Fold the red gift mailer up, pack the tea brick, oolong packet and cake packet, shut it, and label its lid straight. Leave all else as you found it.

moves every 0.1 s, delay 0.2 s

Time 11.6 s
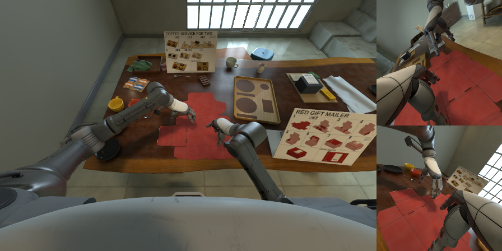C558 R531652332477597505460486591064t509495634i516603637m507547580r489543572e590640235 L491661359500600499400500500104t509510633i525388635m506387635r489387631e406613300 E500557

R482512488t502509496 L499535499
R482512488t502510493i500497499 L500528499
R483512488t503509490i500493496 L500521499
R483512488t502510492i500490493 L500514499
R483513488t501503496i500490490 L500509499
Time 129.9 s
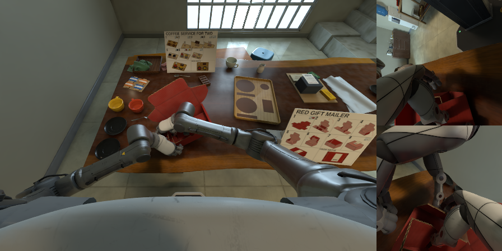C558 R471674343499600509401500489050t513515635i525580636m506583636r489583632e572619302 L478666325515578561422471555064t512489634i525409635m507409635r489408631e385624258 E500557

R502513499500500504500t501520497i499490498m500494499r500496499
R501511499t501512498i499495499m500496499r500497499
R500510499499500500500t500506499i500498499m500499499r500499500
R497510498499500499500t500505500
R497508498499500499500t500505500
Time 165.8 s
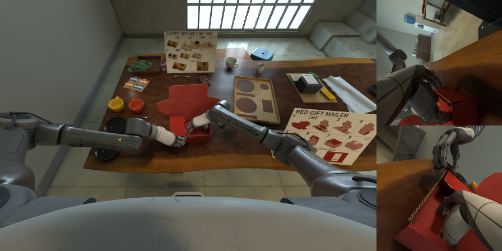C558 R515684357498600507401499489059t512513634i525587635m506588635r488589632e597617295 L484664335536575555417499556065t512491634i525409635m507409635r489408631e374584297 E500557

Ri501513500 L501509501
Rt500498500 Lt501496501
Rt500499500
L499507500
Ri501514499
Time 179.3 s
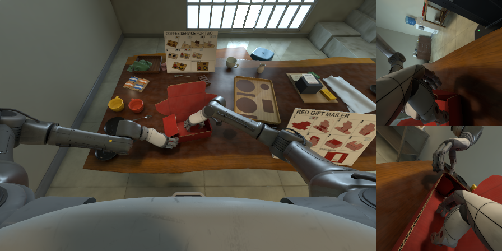C558 R511681359499600508402500482049t513519634i525583635m506584636r488584632e594614299 L474667334537576554417500556065t512490634i525409635m507409635r489408631e370578295 E500557

R507510501 L500510495
R502509500 L501512494t500499500
R501509499t500499500 L504508497500498500500
R502509499500500499500 L510502502499496499500
Ri500501501 L520496506498494497500
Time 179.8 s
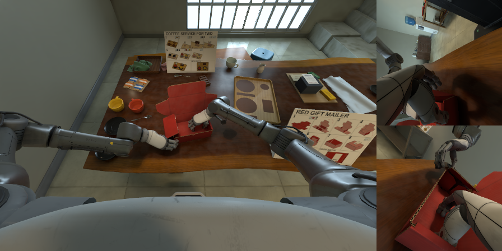C558 R516684362498600507402499479049t513518634i525583635m506584636r488584632e594613301 L474670333537576554417500556064t512489633i525409635m507409635r489408631e370581294 E500557

L523492507496493494500
Rm500500499 L520490506493495489500t500500501
L512491505491497486500
Ri500501502 L505493505491500484500
Rt500500501 L499494505490501484500
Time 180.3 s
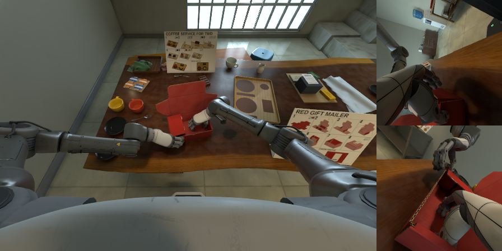C558 R516684362498600507402499479049t513518634i525583635m506584636r488584632e594613301 L482669335539576552413512548064t512489634i525409635m507409635r489408631e373588292 E500557

L496495506490502485500
R502509499i500502501m500500501 L495496505490502486500
Ri500503500 L496496505490501487500
L497496507488498490500e510497511
Rt500499500 L500497510487493496500t500499499e506498507
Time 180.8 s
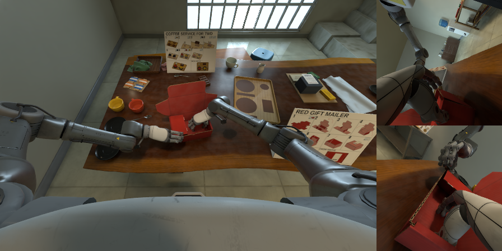C558 R516684362497600507402498479049t513519634i525583636m506584635r488584632e594613301 L482665337560570538421544543064t512489634i525409635m507409635r489408631e377580303 E500557

L502498512486490500500
L502497513485489501500
L501497515485489502500
L500498516486489502500
Rt500498500 L500498517486489502500t500500501
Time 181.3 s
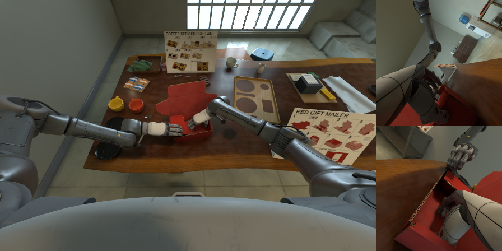C558 R516684362498600507402499479049t513519634i525583635m506584636r488584632e594613301 L482664341563572529422558523063t512489634i525409635m507409635r489408631e379578306 E500557

L500498518485489502500
L500499514488491501500
Ri499503501 L500500507
Rt500498500 Lt500499500
hold
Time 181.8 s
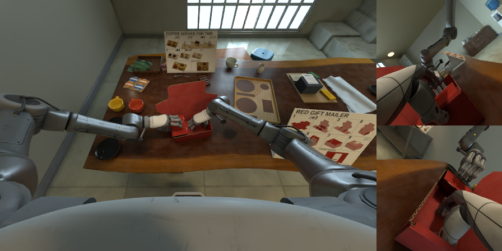C558 R516684362497600507402499479049t513518634i525583635m506584636r488584632e594613301 L481663350555581519419558489065t512490634i525409635m507409635r489408631e380577307 E500557

hold
Ri500504501 Lt500499499
L501500500500500501500t500501499i500502500m500502500r500501500
L503503501499499504500t500501500i500505500m500505500r500505500
L506506501498498508500t500501500i500505500m500505500
L506508500498498510500i500505500m500505500r500505500
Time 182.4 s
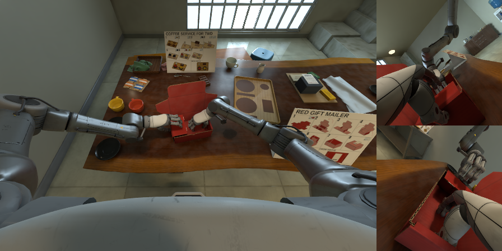C558 R516684362497600507402499479049t513518634i525583635m506584636r488584632e594613301 L481664351554582519418556487065t512491634i525410635m507410636r489409631e379577306 E500557

Ri499505501 L504509500498498511500i500505500m500505500r500505500
L502510500498499511500i500505500m500505500r500505500
L501511500497499511500i500505500m500505500r500505500
L501511500497499511500i500505500m500505500r500505500e503528484
L501511500498499511500i500505500m500505500r500505500e505527486
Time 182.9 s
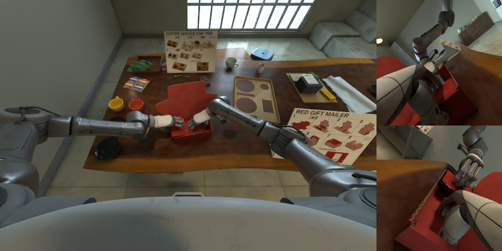C558 R516684362497600507402499479049t513518634i525583635m506584636r488584632e594613301 L482669351537591516410540483057t512492634i525418635m507418636r489417632e379584302 E500557

L500511500498499511500t500494501i499502500m500502500r500506500
L499512500498499510500t501490500i499503499m500502499
Ri500506501 L499511500498499510500t501489500i499504499m500502499r499504500
Ri500506500 L499510500498499509500t500492499i500505499m500503499r499504500
L499509500499499508500t500494499i500505500m500504500r500504500
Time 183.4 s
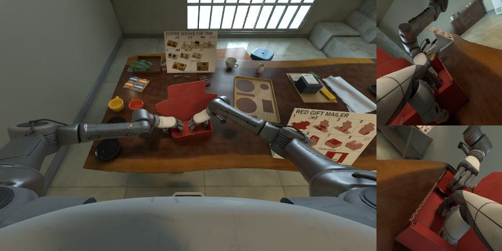C558 R516684362497600506402499478049t513518634i525583636m506584636r488584632e594613301 L481675351519597512404521480046t513485634i525422635m507422635r489425632e381595297 E500557

L498507500499499508500t500496499i500505500m500504500r500504500
L499505500499499507500t500496500i500505500m500504500r500504500
L499503500499499507500t500495500i500505500m500504500r500504500
L498501500499499506500t500494500i500505500m500504500r500504500
Ri500505501 L498499500499500504500t500492499i500506499m500505500r500504500
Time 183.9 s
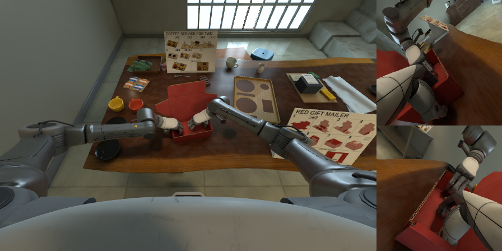C558 R516684362498600507402499479049t513519634i525584635m506584636r488584632e594613301 L480679351504599510403507478031t514476633i525429635m507428635r488431632e385598298 E500557

Rt500497500 L498499499499500503500t500492498i499507498m500506499r500503499
L498499499499500503500t500491498i499508498m500506499r500503499
L497499499499500503500t500492498i499509498m500506498r500503499
Ri500505502 L496499499t500493499i499509498
Lt500492498i499511497m499507498r500503499
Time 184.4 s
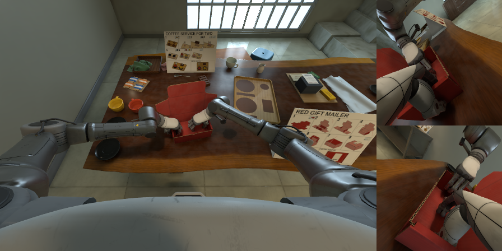C558 R516684362498600507402499479049t513519634i525584635m506584636r488584632e594613301 L479679350497600508403499478017t516466632i524433635m507433635r488434632e386598299 E500557

L497499499t500492498i499512497m499509498r500504499
R502509499i500506501 Lt500491498i499513497m499509498
Lt500489497i498514496m500509497
Lt500487496i498514495m500510496r500503499
Ri500507501 Lt500486496i498515495m500510497r500503499
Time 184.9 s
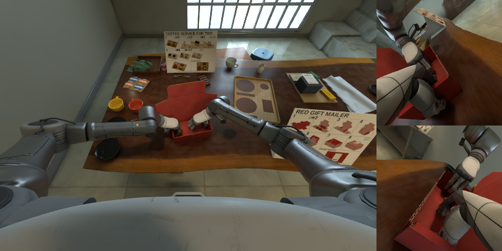C558 R516684362497600507402498479049t513518634i525583636m506584636r488584632e594613301 L478679350496600508403498478012t516463632i525436635m506436636r488436631e385597300 E500557

Lt500486495r500503499
Lt500485495i498513496m499508498
Lt500483494i498514495m499509497
Lt500488496i498509497m500506498
Ri500508501 L499500499t500497499i500502499m501501499r500499500
Rt499497501 Lt500500499i500499500m500499500
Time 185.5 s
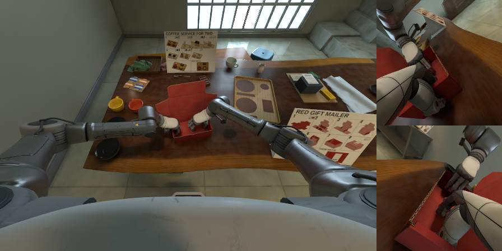C558 R516684362497600507402498479049t513518634i525583636m506584636r488584632e594613301 L478679350496600508403498478004t517461632i525441635m506440636r488439630e385597300 E500557

Lt500501499i500499499m500499499
Li500499499m500499499r500499500
Ri500508500 Lt500501500m500499499r500498500
Lt499503501i500497500m500496500r500496500
Rt499496500 Lt498508501i500490500m500490499r500491500
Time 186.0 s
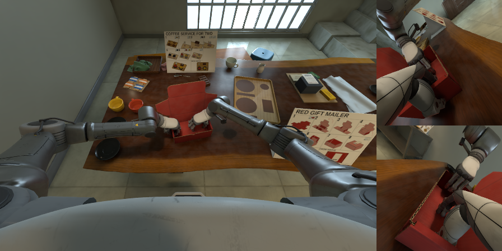C558 R516684362497600507402499479049t513519635i525584636m506584636r488584632e594613301 L478679350496600508403498478009t517462632i525438635m507437635r488437630e385597300 E500557

Lt498509502i500488500m500489500r500491501
Ri499506501 Li500492500m500493500
Li500498500
Rt499495500 Lt500500501m500501500
hold
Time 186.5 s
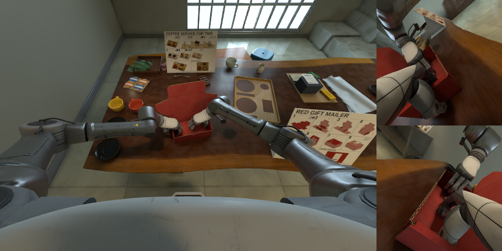C558 R516684362498600507402499479049t513519634i525584635m506584636r488584632e594613301 L478679350496600508403498477030t515472634i525426635m507426635r488427631e385597300 E500557

Lt500499500
Li500500501
Rt499496500 L500501500
hold
hold
Ri500507501
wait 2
L502485500500499501500t500503500i500498499m500497500r500497500
L503471500500499502500t499506500i500494500m500494501r500494500
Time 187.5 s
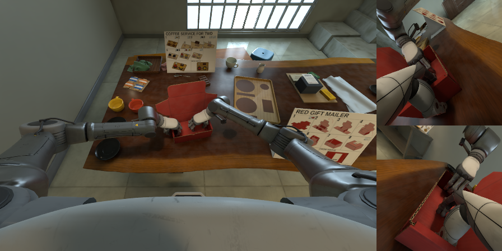C558 R516684362497600507402499479050t513518634i525583635m506584636r488584632e594613301 L478679350496600508403498477028t515471634i525427636m507427635r488427631e385597299 E500557

L504467502500499504500t499509500i500491500m500491500r500491500
L506472504499499505500t499508500i500492500m500492500r500492500
L511479506498500506500i500495500
L515485508498500507500
L518492508498499508500
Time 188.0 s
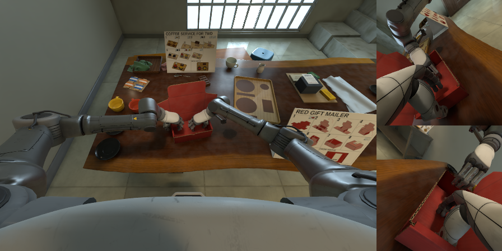C558 R516684362497600507402499479050t513518634i525583635m506584636r488584632e594613301 L479667351491599507403493476044t514479634i525419636m507419635r488418631e385592303 E500557

L517499506498499507500
L511503503499500504500
L503506500
L500508500
L500509500
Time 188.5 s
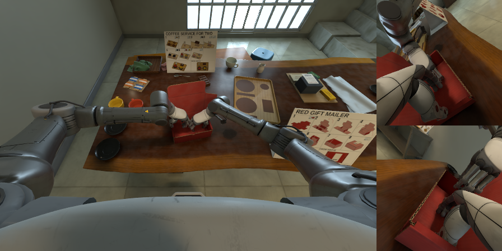C558 R516684362497600507402499479050t513518634i525583635m506584636r488584632e593613301 L486664354480598504405481476048t513481634i525417636m507417635r488416631e394590312 E500557

Rt499496500i500508501 L500510499
Rt499496499 L499512499
L498514499t501496500
L497516499t501494500
Lt501492500
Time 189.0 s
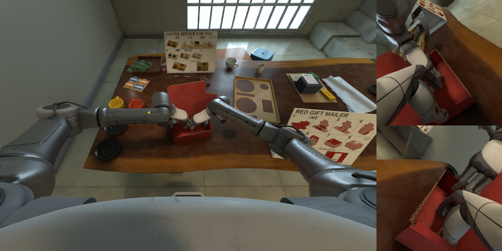C557 R516684363497600507402499479050t513518634i525583635m506584636r488584632e593613302 L487666355478598505405480476054t512487634i525417636m507417635r488416631e396591312 E500557

L496515499t501491501
Lt502489501
Rt499496500 Lt502488501
Ri501510500 Lt502487501
Lt502486500
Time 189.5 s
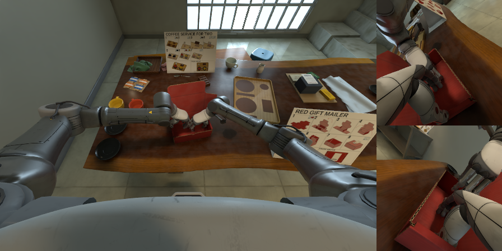C557 R516684363497600506402499479049t513518634i524582635m506584636r488584632e593613302 L487667355476597504406478475055t512488634i525417636m507417635r488416631e397592314 E500557

L496514499t502485500
R502507499t499496501i501510501 L496510499t503484500
R502504499 L496504499t503483500
R502500499 L496497499500500496500t503484499
R501495499i501509501 L497490498t502486499
R500481499t500498500 L494480493501501493500t502489498
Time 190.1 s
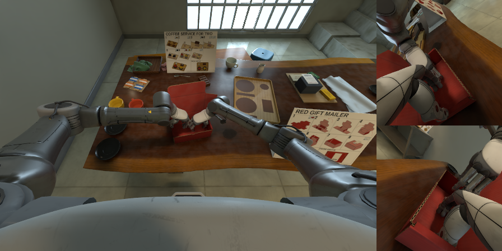C557 R516684362498600507402500479051t513517634i525584635m506584636r488584632e593613302 L486666355476597504406478475050t513483635i525417636m507417635r488416631e397591313 E500557

R500467498t500502499i500497500 L489472486502501490500t500500499
R500462497t501503500i499492500 L484471480503499489500t498509500
R499463497t501503500i499492500 L482475478503496490500t498511501
R502464498 L482482482502491493500
R505465496 L484487486501486495500t499504500
